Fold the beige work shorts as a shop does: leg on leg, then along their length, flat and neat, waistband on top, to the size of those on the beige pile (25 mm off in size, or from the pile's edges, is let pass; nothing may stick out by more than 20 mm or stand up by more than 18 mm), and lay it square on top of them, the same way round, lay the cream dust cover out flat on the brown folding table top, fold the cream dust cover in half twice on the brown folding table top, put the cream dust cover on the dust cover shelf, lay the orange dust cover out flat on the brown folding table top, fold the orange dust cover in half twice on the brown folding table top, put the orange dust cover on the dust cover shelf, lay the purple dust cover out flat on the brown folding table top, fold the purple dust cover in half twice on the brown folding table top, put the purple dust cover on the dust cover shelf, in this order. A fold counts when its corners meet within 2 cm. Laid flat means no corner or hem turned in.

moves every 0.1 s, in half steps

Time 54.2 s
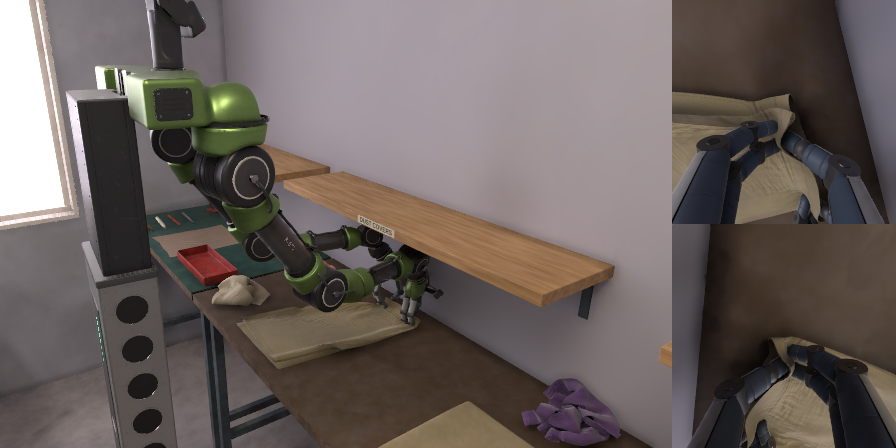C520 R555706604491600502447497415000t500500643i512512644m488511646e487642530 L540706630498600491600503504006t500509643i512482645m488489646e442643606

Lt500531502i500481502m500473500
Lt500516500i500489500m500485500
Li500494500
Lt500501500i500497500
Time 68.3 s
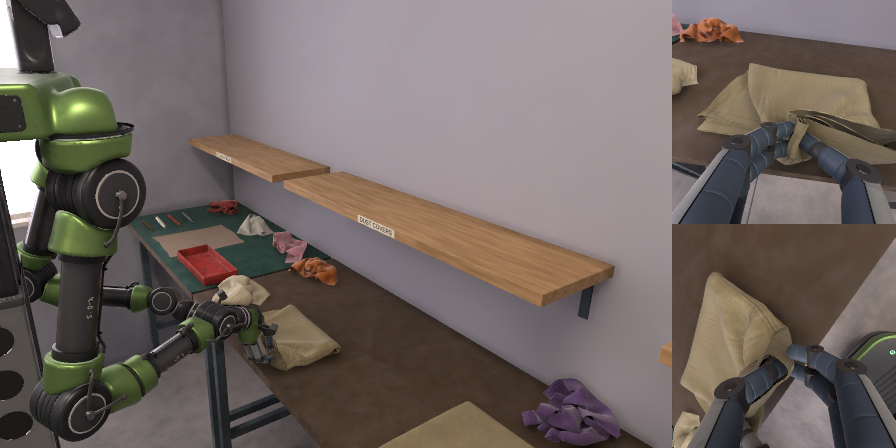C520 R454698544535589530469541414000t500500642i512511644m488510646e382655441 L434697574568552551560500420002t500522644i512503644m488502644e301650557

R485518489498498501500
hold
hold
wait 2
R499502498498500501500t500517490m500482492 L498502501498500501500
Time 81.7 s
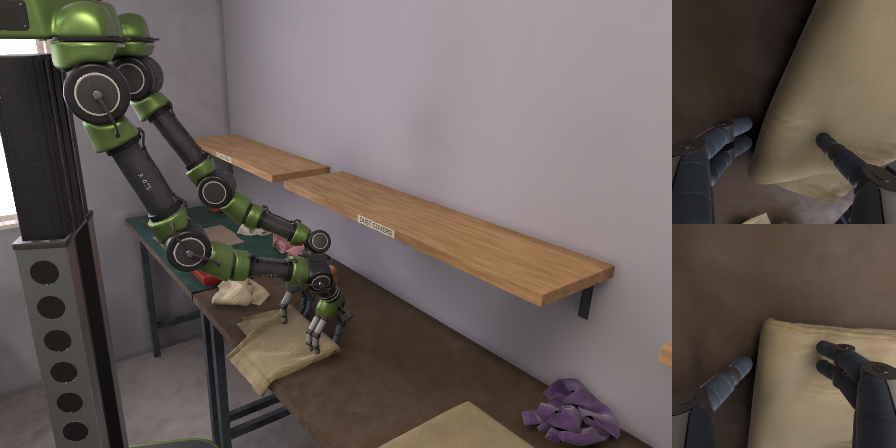C520 R490707571488599492433486427069t500457646i512542647m488542647e410617533 L466707611487599492440486422068t500543645i512458646m488458646e409609628

R497504500502498496500 L496502501502500496500t500495500i500505500m500505500
R497504500504498495500t500505500i500495500m500495500 L496502501504500495500t500495500i500505500m500505500
Rt500505500i500495500m500495500 Lt500495500i500505500m500505500
Rt500505500i500495500m500495500 Lt500495500i500505500m500505500
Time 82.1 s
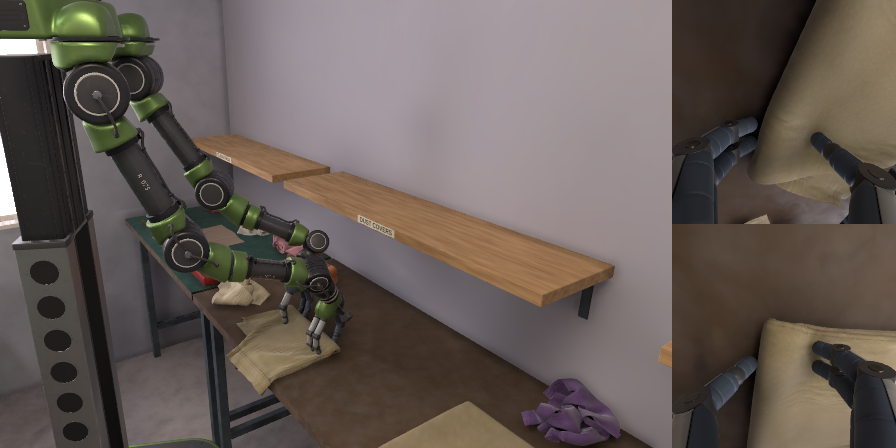C520 R490707571490599493433488427059t500462646i512538647m488537647e409618532 L466707611489599493439488421056t500537645i512464646m488464646e407611628

Rt500505500i500495500m500495500 Lt500495500i500505500m500505500
Rt500505500i500495500m500495500 Lt500495500i500505500m500505500
Rt500505500i500495500m500494500 Lt500495500i500505500m500505500
Rt500505500i500494500 Lt500495500i500505500m500505500
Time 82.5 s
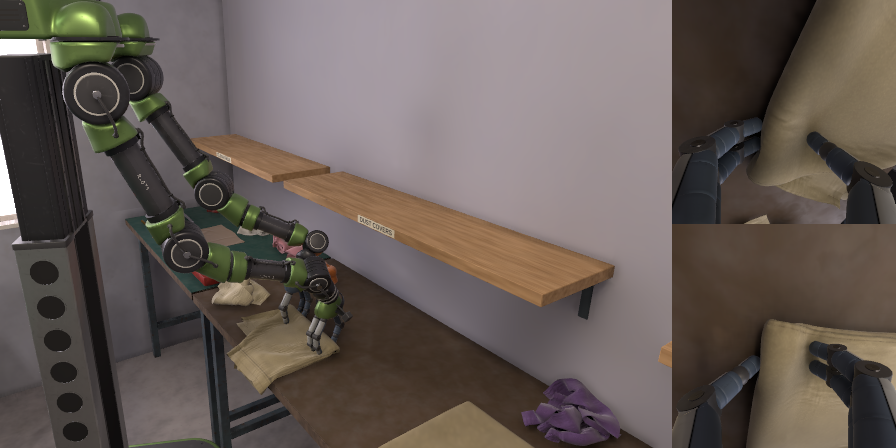C520 R490707571490599494433489427051t500467646i512535647m488534647e409618532 L466707611489599494439488421047t500533646i512469646m488469646e407611628

Rt500506500m500494500 Lt500495500i500505500m500505500
Rt500506500i500494500 Lt500495500i500504500m500505500
Rt500506499i500494499m500494499 Lt500495500i500504500m500505500
Rt500506499i500494499m500494499 Lt500494500i500504500m500505500
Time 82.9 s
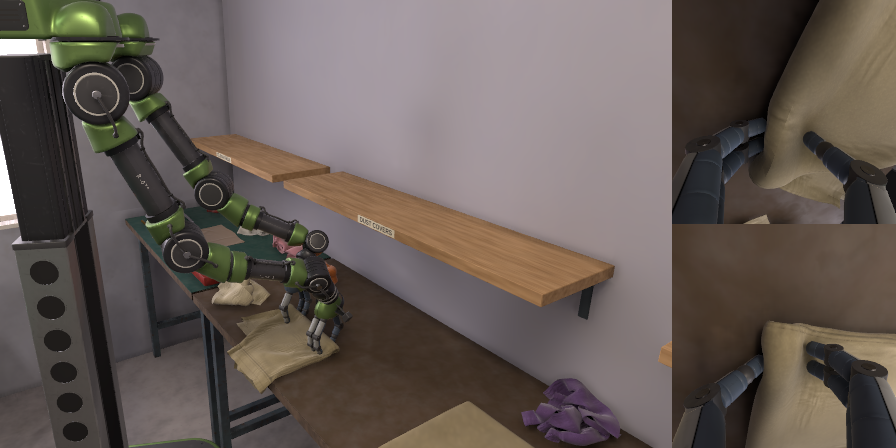C520 R490707571490599493433488427042t500473646i512532647m488532647e409618532 L466707611489599494439488421038t500529646i512474646m488474647e407611628

Rt500506499i500494499m500494499 Lt500494500i500504500m500505500
Rt500505500i500495500 Lt500494500i500504500m500505500
Rt500504500i500495500m500495500 Lt500494499i500504500m500505500
Rt500504500i500495500m500495500 Lt500493499i500505500m500506500
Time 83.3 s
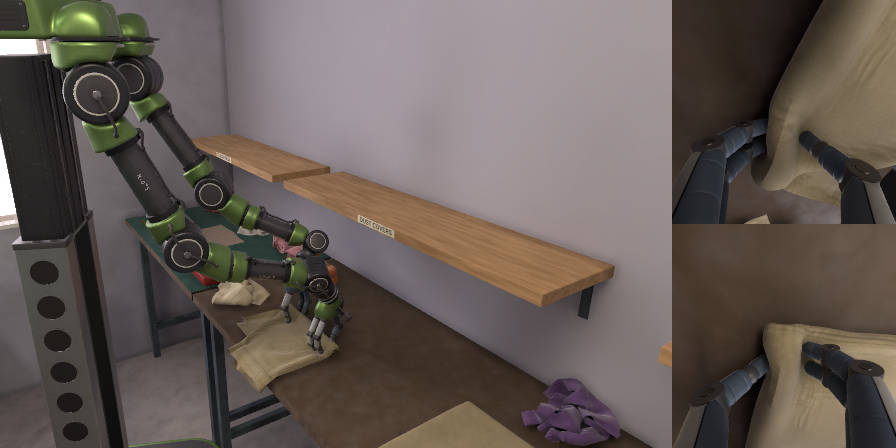C520 R490707571490599493433488427034t500478645i512528647m488529647e409618532 L466707611489599494439488421029t500525646i512478646m488478647e407611628

Rt500505500i500494500m500495500 Li500505500
Rt500505500m500494500 Lt500494500i500505500m500506500
Rt500505500i500493500 Lt500494500i500505500m500506500
Rt500506499i500493499m500494499 L497500500t500499500i500505500m500506500
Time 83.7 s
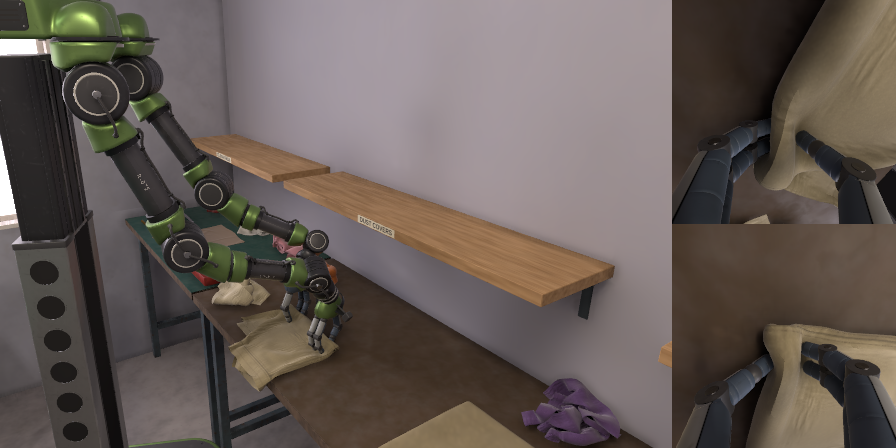C520 R490707571490599493433488427028t500482646i512526648m488527647e409618532 L466707611490599494439488421021t500521646i512483647m488483647e407611628

Rt500506499i500492499m500493499 Lt500500499i500505500m500507499
Rt500506500i500492499m500493499 Li500506500m500507499
Rt500506500 Li500506500m500506500
Rt500500499i500498499m500494500 Li500506500m500505500
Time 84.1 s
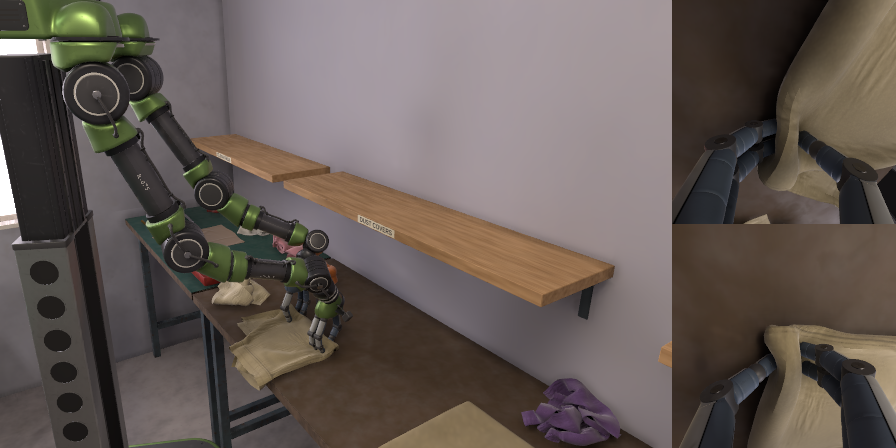C520 R490707571490599493433488427021t500485646i512523648m488524647e409618532 L466707611490599494439489421016t500522646i512488647m488490647e407611628

Rt500499499m500494500 Li500506500m500506500
Rm500493499 Li500507499m500507499
Rt500502499i500497499m500497499 Lt500499500i500507499m500507499
Rt500510497i500492498m500492497 Li500507499m500507499
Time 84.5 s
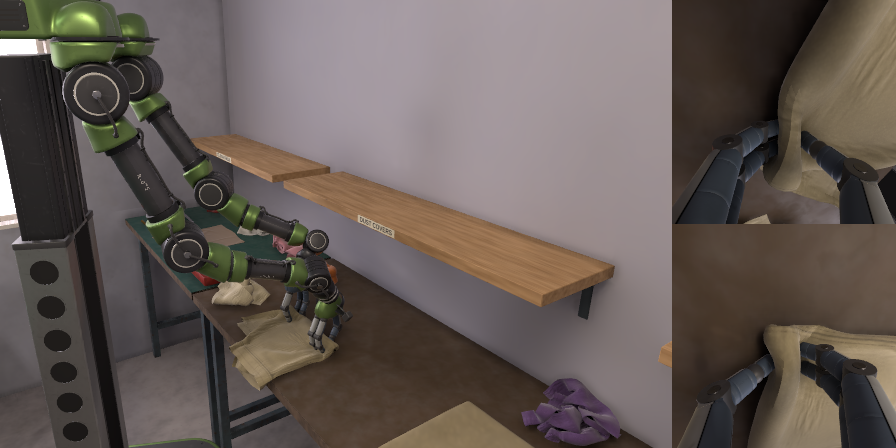C520 R490707571490599493433488427023t500484646i512523647m488523648e409618532 L466707611490599494439489421011t500522646i512493647m488495647e406611628

Rt500518493i500486496m500485495 Li500506500
Rt500524488i500480493m500479492 Lt500495498i500504498m500504498
Ri500481493 Lt500486495i500509495m500510495
Rm500483494 Lt500478491i500515491m500516491
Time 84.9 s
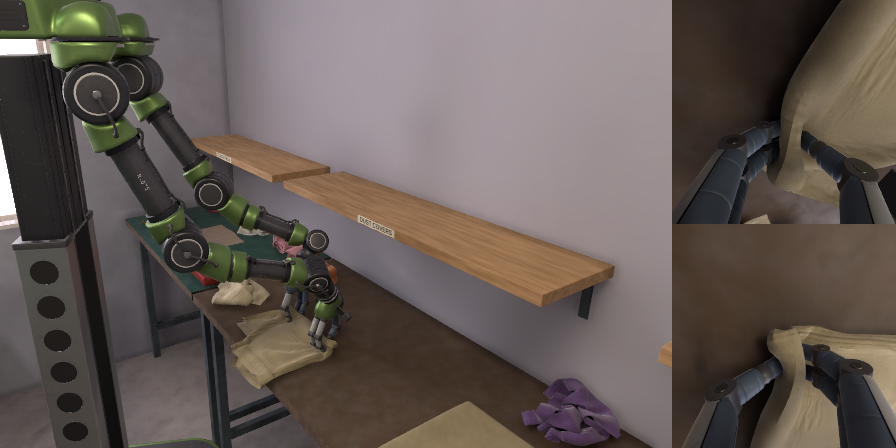C520 R490707571490599493433488427007t500495642i512518646m488518645e409618532 L466707611490599494439489421006t500521645i512497646m488498646e406611628

R499498498500502497500t500515492 L496498498502500499500t500475489i500518491m500518490
R498484497501502492500 L493486497503500493500
R494468495502502486500 L489470495503500488500
R490456493504502482500 L485458493504500482500i500516491
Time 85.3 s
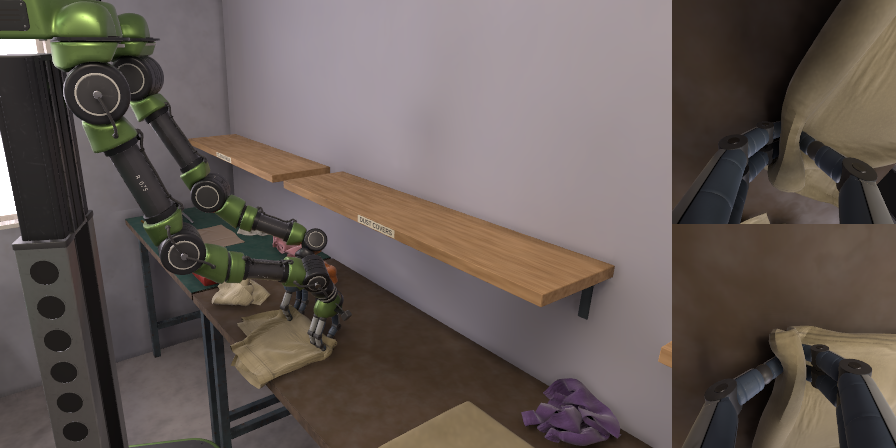C520 R490705571492600494432490427005t500495641i512517646m488517645e406619531 L465705610492600494439491421003t500519644i512498646m488499646e402613628

R487450492506502481500 L484450492506500481500
R486448491506502481500 L484448492505500479500
R487448489505504479500i500484494 L486448491505500479500
R489450491505504479500 L487450492505500479500
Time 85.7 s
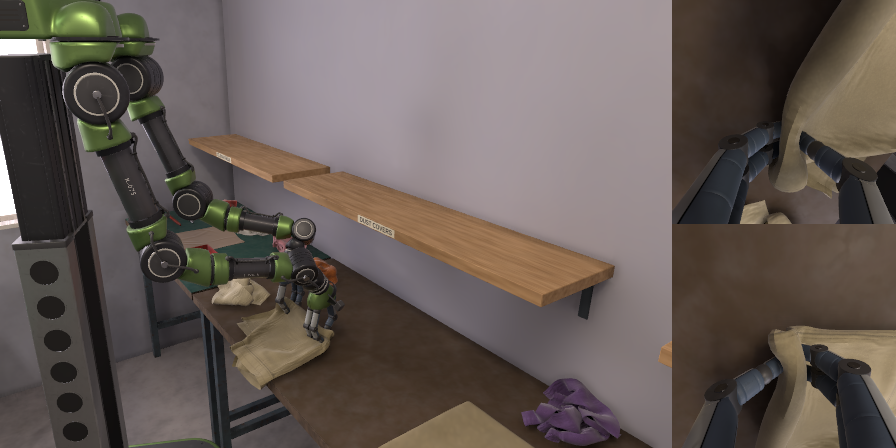C520 R488698570503600497431500428005t500495642i512516645m488517645e396622527 L464698609503600497439500421003t500519644i512499646m488499646e389619627

R490454493506504481500 L490454493504500482500
R492466496 L492466496503500488500
hold
R497490500500500497500
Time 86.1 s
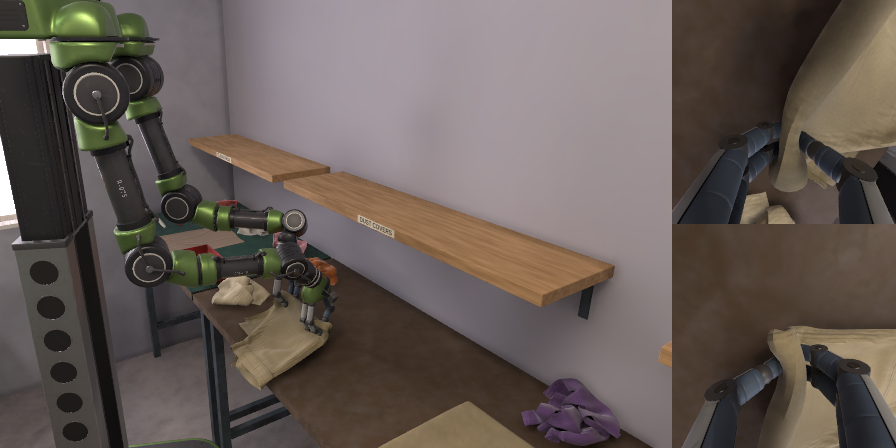C520 R487692569511599499430507429005t500494642i512516645m488517645e390623525 L462692608511599499439506421003t500519644i512499646m488499646e382621627

hold
hold
L497498500
R498494497500500497500 L495492496500500497500
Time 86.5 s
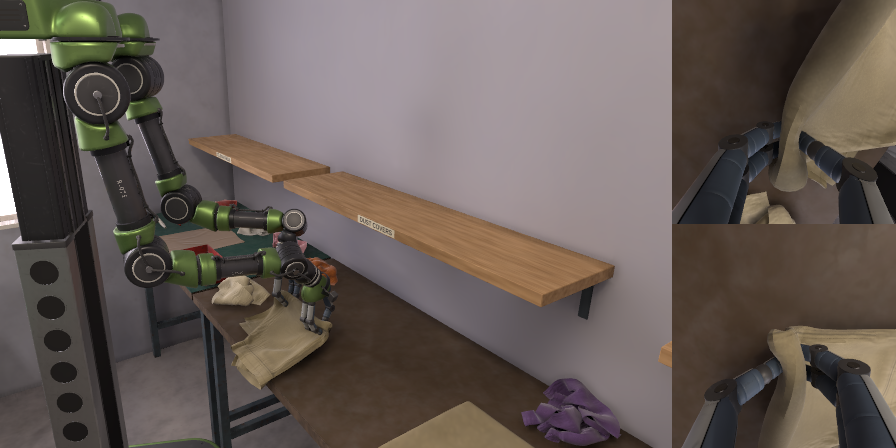C520 R487692569511599499430507429005t500494642i512516645m488517645e390623524 L463692608511599499439506421003t500519644i512498646m488499646e382621627

R493476487497498492500 L488476487500498493500
R488454479496494488500 L482456476499498488500
R484438472495492484500 L475440466498496487500
R483432470495492484500 L472432461497496485500
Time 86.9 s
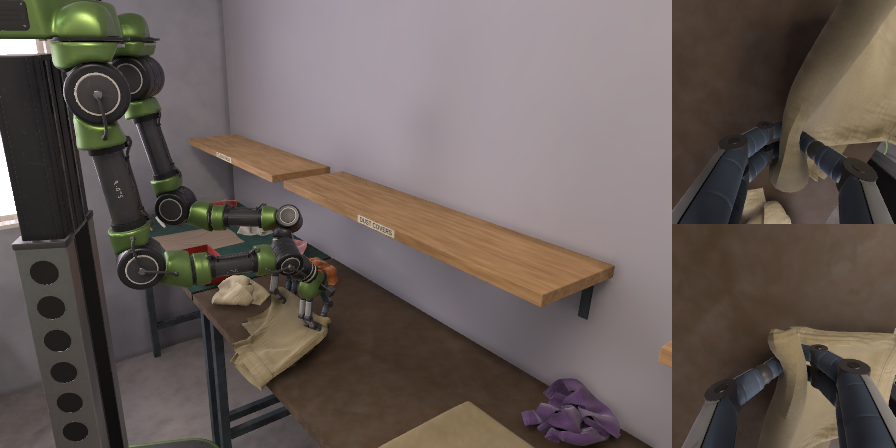C520 R486686567516599498432509427005t500494642i512516646m488516645e385624523 L461686605516599499440509420003t500519644i512498646m488499646e376622627

R484430467494492482500 L469430461497496485500
R485430469494494482500 L471428460498496484500
R485430469494492482500 L472428461497496482500
R482430469494492482500m500484494 L472430461497496482500
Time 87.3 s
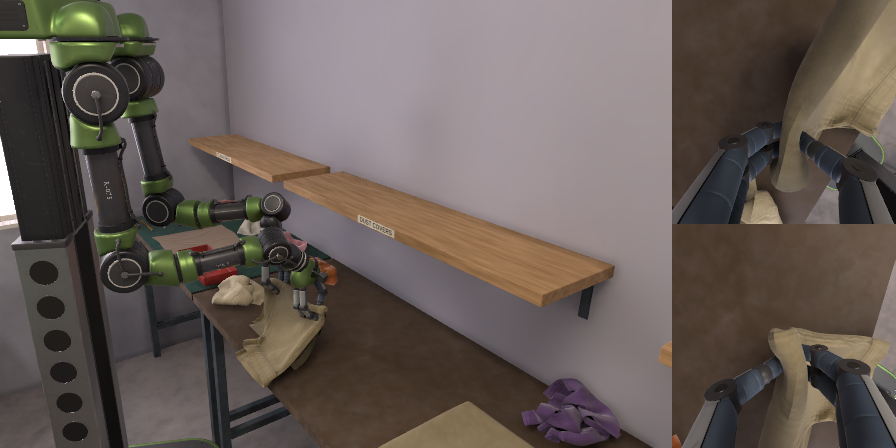C520 R484676562526597496436514424005t500494642i512516646m488516645e378624520 L457675599524597498443513419003t500519644i512498646m488499646e368624627

R482430469494492482500 L471430460495496484500
R484432467493492483500 L471432457497494485500
R493442463493488483500t500516492 L478440446495492486500
R503450456491484484500 L486450436492488489500
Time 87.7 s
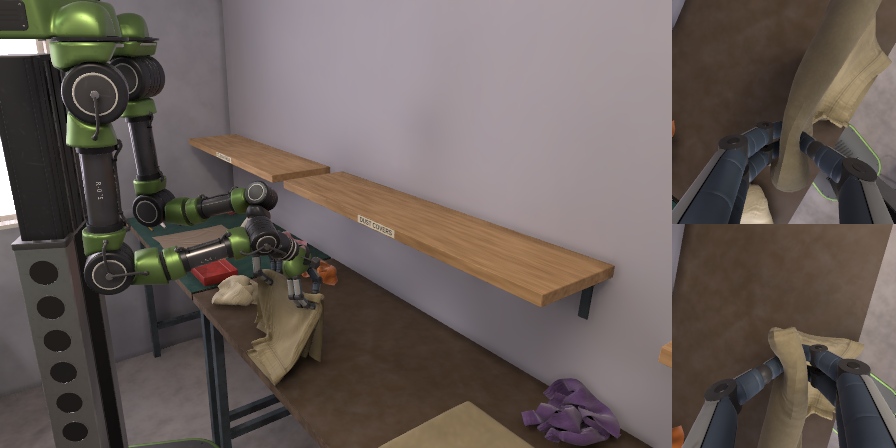C520 R482665557535594494441517421005t500494642i512516646m488516645e371624517 L453665592533594498447516417003t500519644i512498646m488499646e361624628

R509458451489480485500 L492458427490486490500
R512460449488480487500i500484493 L494460423490484490500
R512462449488478487500 L494462423490484490500
R512462449488478487500 L494462423490484490500
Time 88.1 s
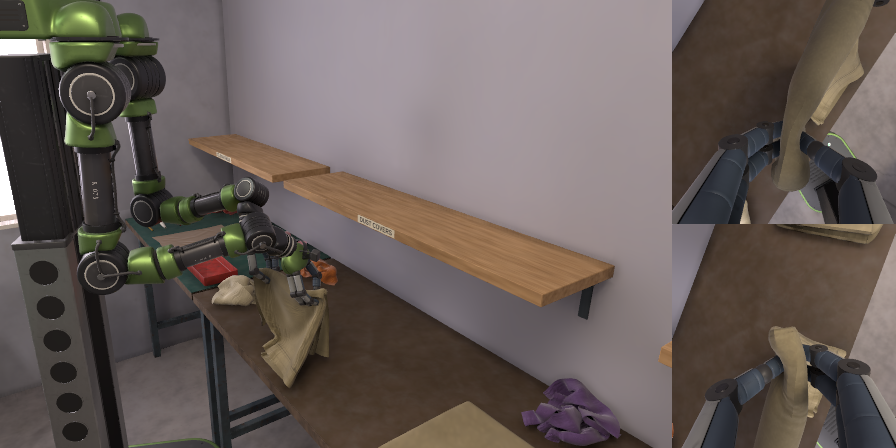C520 R484659549542590493451516414005t500495642i512516646m488516645e369624517 L452659581538592496454515412003t500519644i512498646m488499646e360624628

R512462449489478485500 L494462423487484489500
R514462451489478485500 L494462423487484489500
R515462449488478484500 L494462420487484489500
R515462449487478485500 L494462420490484490500
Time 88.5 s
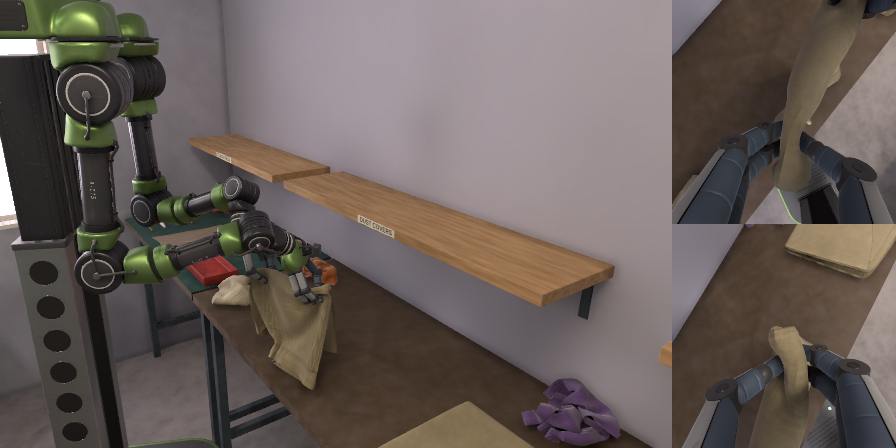C520 R487653541550586494463515408005t500495642i512516646m488516645e368624518 L452653569543590495463512408003t500519644i512498646m488499646e361624627

R514460448487480485500 L494462420490484490500
R514460448488480487500 L492462421490484490500
R514462448489478485500 L492462421487484489500
R512464449489478485500 L494462423487484489500
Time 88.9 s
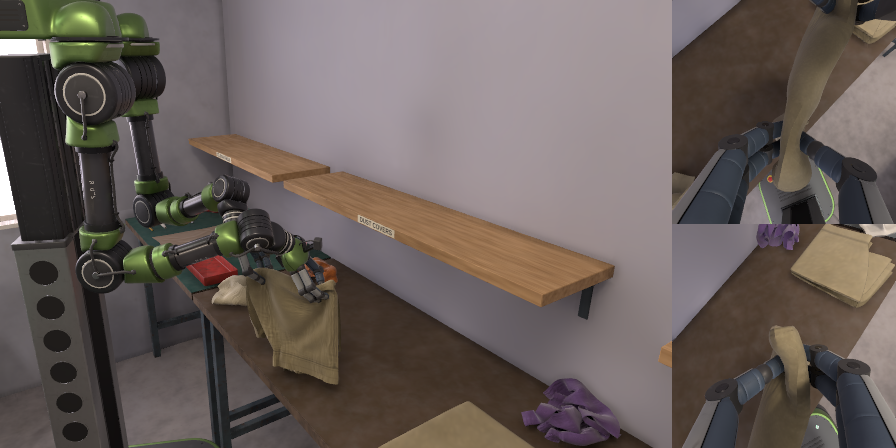C520 R490647533557582494475511404005t500495642i512516646m488516645e369624519 L451647556548587495472510404003t500519644i512498646m488499646e363624625

R512464449489478485500 L494460423487484489500
R512462449488478487500 L494462423490484490500
R514462448488478487500 L492462421490484490500
R515462449487478485500 L492462421490484490500
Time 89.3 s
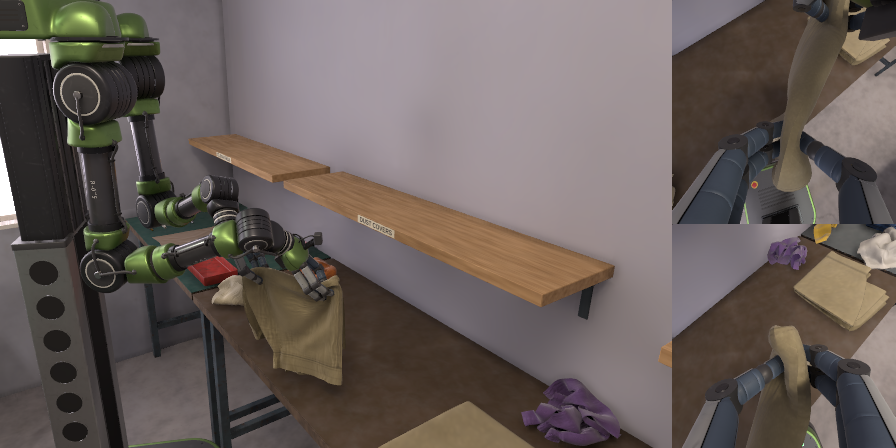C520 R492641524564577497488506401005t500495642i512516646m488516645e372624520 L451642544553584495481505402003t500518644i512498646m488499646e366623621

R514464448488480487500 L491460423487484489500
R512466452489480485500 L492462427489484491500
R508474467i500483493 L492472449
R504484482495492494500 L493484473495494496500
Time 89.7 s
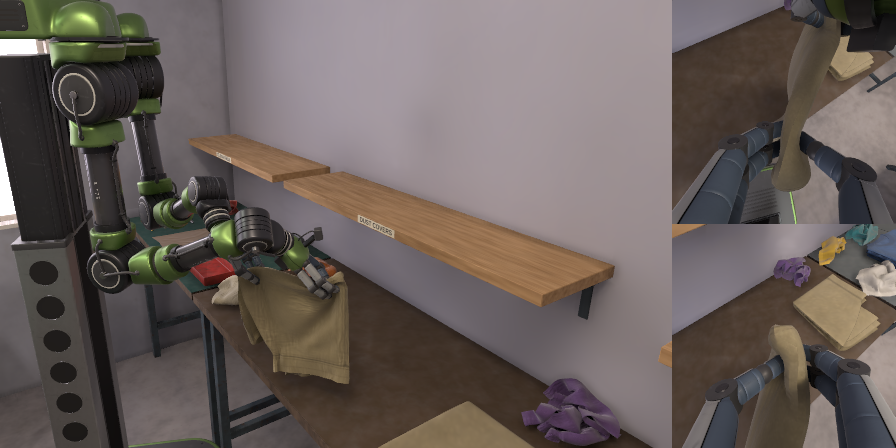C520 R494636517569572500499502400005t500495642i512516646m488516645e376624520 L450636532557582495490501401003t500519644i512498646m488499646e369622615

L494492492498498497500
hold
hold
hold
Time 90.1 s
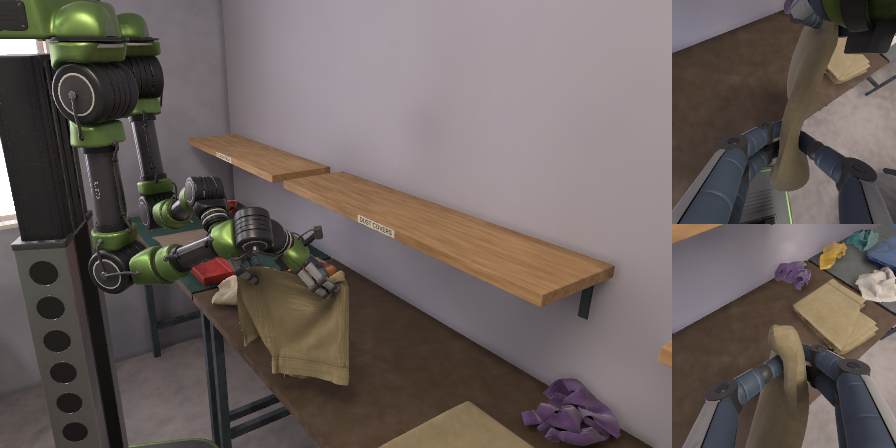C520 R495636516570572500500500400004t500495642i512516646m488515645e377624520 L450635531558581495491500400003t500519644i512498646m488499646e370622614

hold
hold
B500498501
B500494503
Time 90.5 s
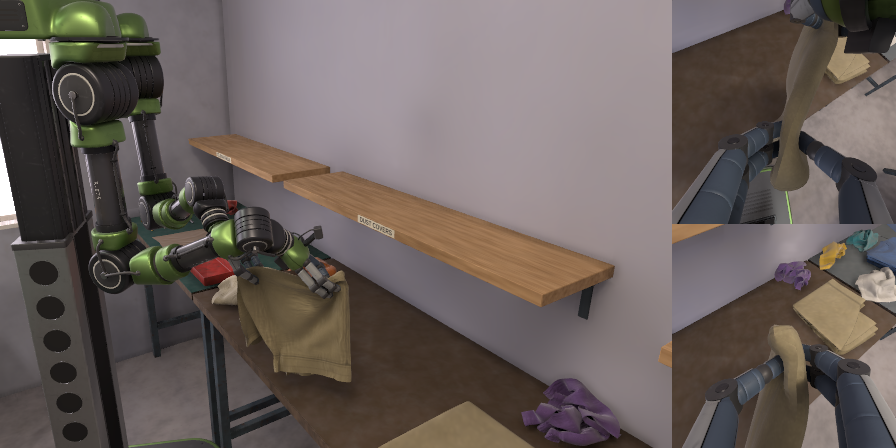C520 R495635516570572500500500400004t500495642i512516646m488515645e377624519 L450635531558581495491500400003t500519644i512498646m488499646e370622614

B501487507
B502480511
B503472515
L499500496 B504466518
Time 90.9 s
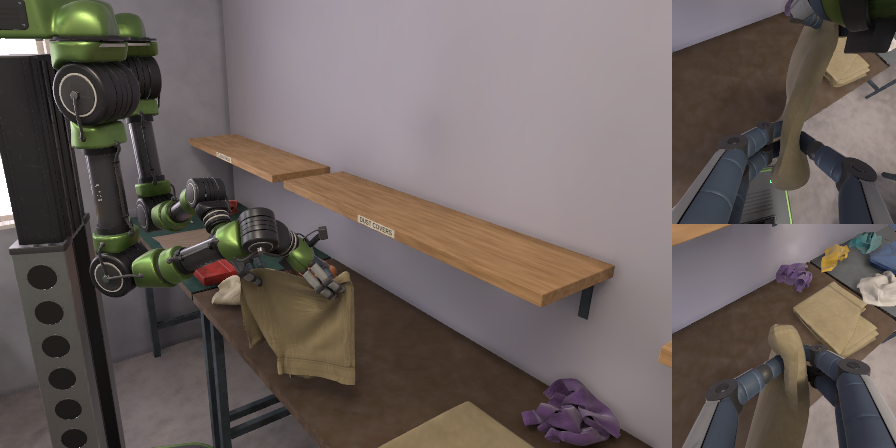C520 R498635513570572502503500400004t500495642i512516646m488515645e381624513 L453635527559581496494500400003t500519644i512498646m488499646e370622607

B505460522
B505454525
B506449528
B507445530
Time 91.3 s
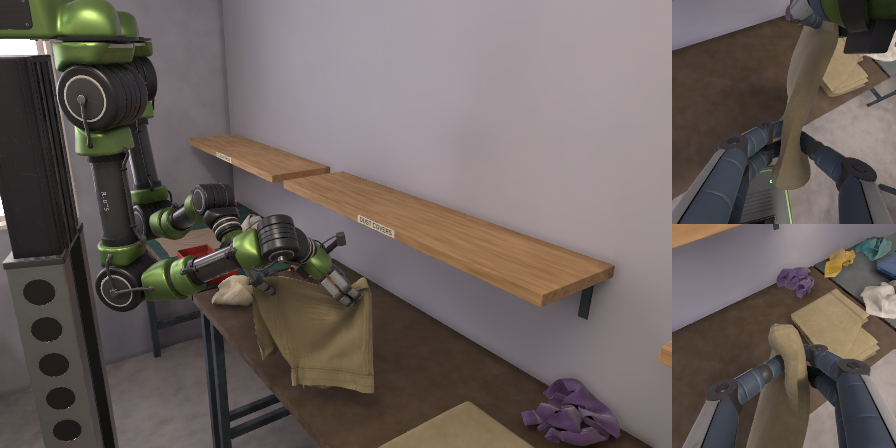C520 R508635506569572507510500401004t500495642i512516646m488515645e391624497 L462635516559581501501500400003t500519644i512498646m488499646e373622590

B507442533
B507439534
B508437535
B508435536
